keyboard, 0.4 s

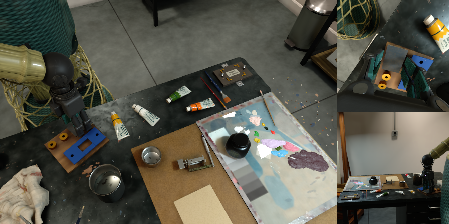R -288 688 421, -5 100 -6, 75 0 -66, 57. Base. Camera 1430, 1 83 56, 100 -1 0

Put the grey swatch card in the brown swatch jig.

> f4
